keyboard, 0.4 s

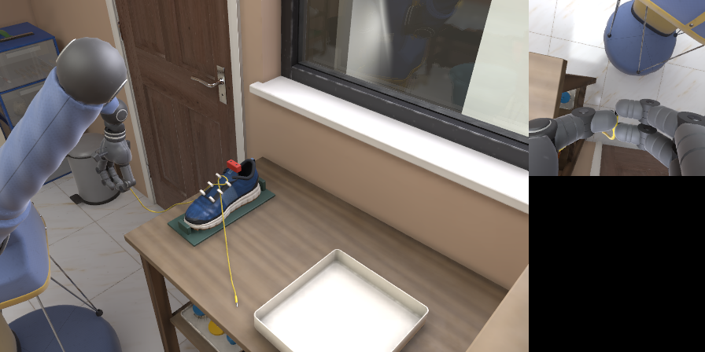R -481 872 1142, -15 99 -9, -79 -7 60, 0, tips 0 -12 158, 15 8 160, -15 8 160. Base. Camera 961, -1 59 81, 100 2 0

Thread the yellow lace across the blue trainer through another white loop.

> d41 f32 s58 i2 q19 l4
